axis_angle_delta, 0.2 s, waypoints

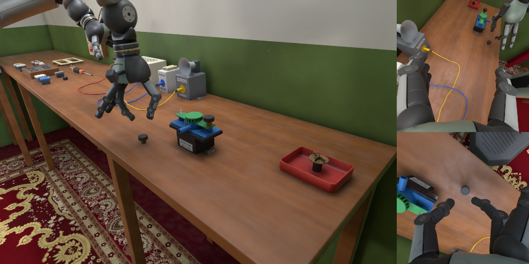R 418 5 85, 2 -9 -100, -72 69 -7, 33, tips 0 -26 145, 23 102 129, 0 24 146, -23 101 131. L 485 320 190, 24 -77 -59, -93 -37 9, 126, tips 0 76 145, 23 -74 147, 0 -74 147, -23 -74 147. Base. Camera 199 -604 335, 49 75 -44, 83 -56 -5

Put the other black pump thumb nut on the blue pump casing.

right position: -0.1 0.0 -0.3; rotation: -0.01 0.11 0.99 20.6; gripper: 3.3; thumb: 0.0 0.0 0.0; index: 0.0 0.0 0.1; middle: 0.0 0.0 -0.1; ring: 0.0 0.2 -0.2
left position: 0.0 -0.1 0.0; rotation: 0.96 -0.21 -0.18 0.1
base: 0.0 0.0 0.0
